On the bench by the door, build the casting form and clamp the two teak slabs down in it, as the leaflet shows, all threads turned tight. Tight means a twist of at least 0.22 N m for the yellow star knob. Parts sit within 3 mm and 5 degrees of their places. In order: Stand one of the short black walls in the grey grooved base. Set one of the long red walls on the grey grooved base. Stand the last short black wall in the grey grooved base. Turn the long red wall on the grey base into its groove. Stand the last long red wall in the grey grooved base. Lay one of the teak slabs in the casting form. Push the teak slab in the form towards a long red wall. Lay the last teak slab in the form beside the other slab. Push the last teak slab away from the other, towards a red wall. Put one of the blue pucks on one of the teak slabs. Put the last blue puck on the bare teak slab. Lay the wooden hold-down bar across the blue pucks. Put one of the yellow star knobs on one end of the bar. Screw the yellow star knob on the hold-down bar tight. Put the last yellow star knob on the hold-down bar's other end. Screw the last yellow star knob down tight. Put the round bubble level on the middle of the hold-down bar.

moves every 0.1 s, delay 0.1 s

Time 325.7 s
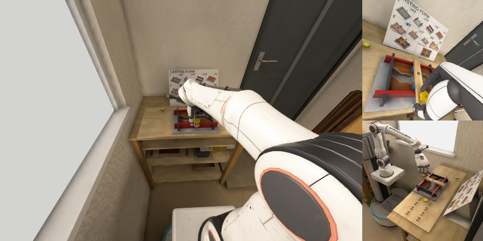C541 R520620384500600500545500589024t522537677i521602679m509562606r486557594l470555585e535532253

R517500515
R492500523
R472500519
R471499502
R484500484t505505499
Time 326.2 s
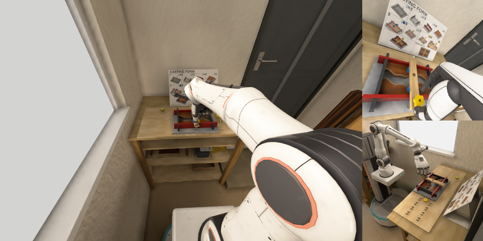C541 R518620390500600499545501589023t520535677i521597678m509562605r486557594l470555585e533532260

R509499476t502502499
R529499480t501500500
R531500497t499499500
R517500514
R492500523
